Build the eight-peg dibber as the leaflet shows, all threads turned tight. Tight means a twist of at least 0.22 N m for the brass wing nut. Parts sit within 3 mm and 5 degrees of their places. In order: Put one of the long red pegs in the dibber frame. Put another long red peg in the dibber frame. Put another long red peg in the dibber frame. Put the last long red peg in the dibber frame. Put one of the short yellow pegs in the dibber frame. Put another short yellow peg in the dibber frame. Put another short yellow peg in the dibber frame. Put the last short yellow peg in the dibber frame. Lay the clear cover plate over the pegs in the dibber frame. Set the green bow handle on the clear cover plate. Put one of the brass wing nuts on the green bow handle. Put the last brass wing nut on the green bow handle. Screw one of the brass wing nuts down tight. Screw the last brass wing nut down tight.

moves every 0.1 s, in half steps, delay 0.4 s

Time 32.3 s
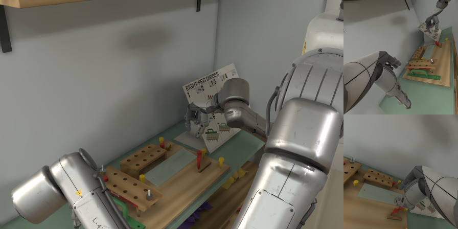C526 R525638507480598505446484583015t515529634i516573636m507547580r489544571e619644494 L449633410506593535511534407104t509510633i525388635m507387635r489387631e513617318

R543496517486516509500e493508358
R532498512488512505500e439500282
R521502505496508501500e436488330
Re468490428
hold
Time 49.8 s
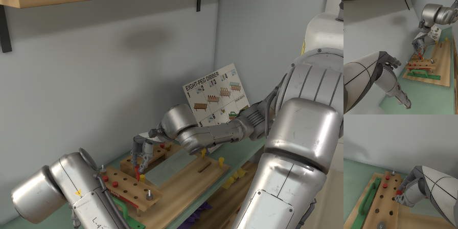C526 R473654472476595481437499577005t516536634i517566635m507548569r489546560e574631508 L449633410506593535511534407104t509510633i525388635m507387635r489387631e513617318

hold
hold
hold
hold
R505506503
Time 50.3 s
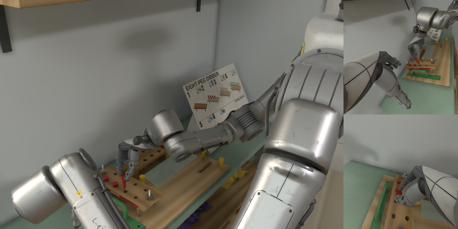C526 R467655466477595481436500576005t516536634i517566635m507548569r489546560e568629503 L449633410506593535511534407104t509510633i525388635m507387635r489387631e513617318

R507516504
R508530502
R506540501
R504542501
R502538500e504504499
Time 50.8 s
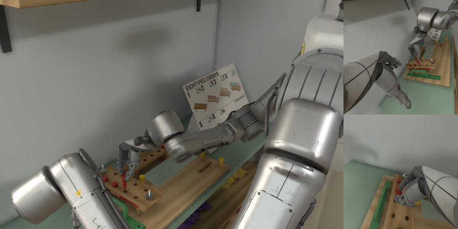C526 R467657466477595481436500576005t516536634i517566635m507548569r489546560e569630503 L449633410506593535511534407104t509510633i525388635m507387635r489387631e513617318

R504524501
R504512501t501509498i501492498m500500499r500501500
Rt500503499i500497499m500500499
R502500500t500499500i500501500m500500501r500499500
R502500500m500500501r500499500
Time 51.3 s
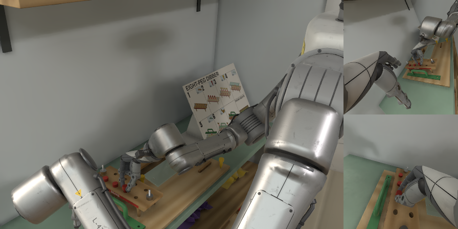C526 R468667466476595481436500576005t516536634i517566635m507548569r489546560e571631503 L449633410506593535511534407104t509510633i525388635m507387635r489387631e513617318

R504498501t500499500
R505492505t500499500i500500499
R508486516t500496500i500502500
R519484542t499494500i499506500m500500502r500499503
R531486567498498501500i499505500m499501504r500499506e534496554
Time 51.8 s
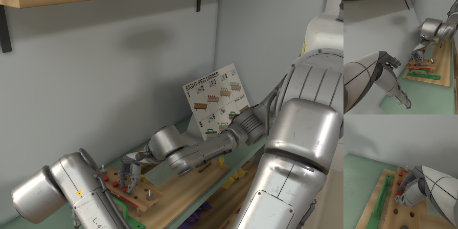C526 R468668466476595480436500576007t516535634i517568636m507548569r489545560e572632503 L449633410506593535511534407104t509510633i525388635m507387635r489387631e513617318

R541490588498496501500t500497500m499499507r500498507e549492571
R544494599500496502500m500500505r500499506e556490573
R544498601500496502500m500498505r500500505e561486570
R544498599498496501500i500499500m500499504e562480568
R544498599498496500500m500499504r500500502e562476566
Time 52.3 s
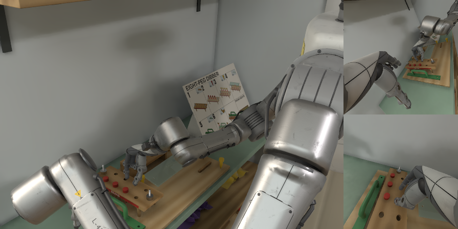C526 R473665479476595479435500576016t515528634i516573635m507548573r489544566e579631513 L449633410506593535511535407104t509510633i525388635m507387635r489387631e513617318

R544496601500496500500e563472564
R544496601500496502500e564468561
R546496601498496501500e562464558
R546498601498496501500e561462554
R544498601500496502500e558458549
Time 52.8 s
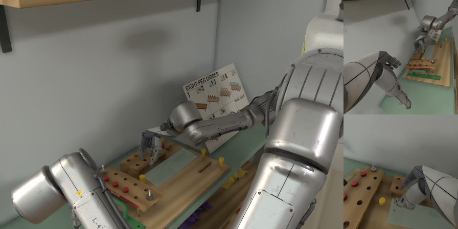C526 R484665507476595478432500573015t515528634i516573635m507546579r489543571e597626532 L449633410506593535511535407104t509510633i525388635m507387635r489387631e513617318

R541500594500496502500e551458543
R538504581
R525508557500498500500
R515512530
hold
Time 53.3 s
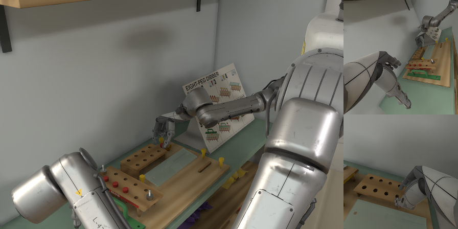C526 R495664534476594475429500570015t515528634i516573635m507546580r489543571e613615546 L449633410506593535511534407104t509510633i525388635m507387635r489387631e513617318

hold
R500498498
hold
hold
hold
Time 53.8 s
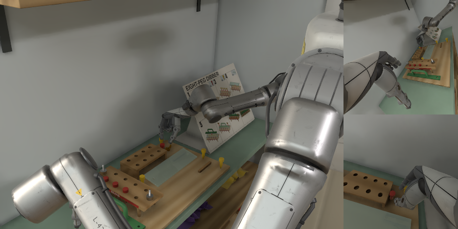C526 R499666542476594475428500569015t515528634i516573635m507546580r489543571e618612549 L449633410506593535511534407104t509510633i525388635m507387635r489387631e513617318

hold
hold
R500498498
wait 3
R499502496
R494506490
R489512485
